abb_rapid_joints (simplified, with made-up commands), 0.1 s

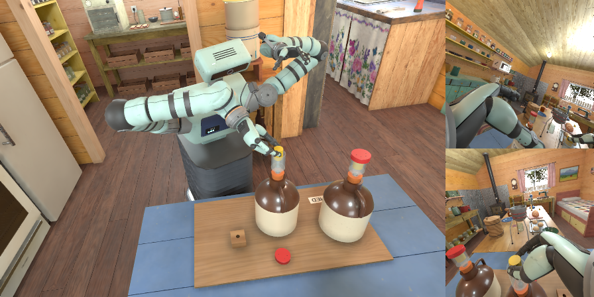R joints 146 64 -90 104 -129 72 -64, 645 -35 293, 42 68 -60, 84 -55 -4, 8, tips 13 25 104, 14 55 105, 5 37 53. L joints 51 116 46 144 -128 93 -62, 398 178 395, 73 -64 -25, -69 -66 -29, 81, tips 13 10 103, 18 -89 104, 3 -89 105. Torso joints 68. Camera 1067 -333 693, -75 27 -60, 41 91 -10
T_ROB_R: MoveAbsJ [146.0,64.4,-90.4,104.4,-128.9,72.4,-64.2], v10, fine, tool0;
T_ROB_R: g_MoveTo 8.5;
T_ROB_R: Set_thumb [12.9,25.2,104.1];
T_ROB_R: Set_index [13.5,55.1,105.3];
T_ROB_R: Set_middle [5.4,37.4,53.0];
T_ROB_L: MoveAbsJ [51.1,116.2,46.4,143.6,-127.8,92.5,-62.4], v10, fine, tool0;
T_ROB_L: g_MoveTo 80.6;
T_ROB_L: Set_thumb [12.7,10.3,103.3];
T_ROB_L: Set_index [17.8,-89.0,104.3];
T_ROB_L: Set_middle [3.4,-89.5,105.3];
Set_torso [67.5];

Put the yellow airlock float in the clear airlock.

T_ROB_R: MoveAbsJ [145.7,64.3,-90.4,104.6,-129.2,72.3,-63.8], v30, fine, tool0;
T_ROB_R: g_MoveTo 0.0;
T_ROB_R: Set_thumb [13.8,34.6,101.2];
T_ROB_R: Set_index [14.3,45.7,102.5];
T_ROB_R: Set_middle [5.4,36.9,53.3];
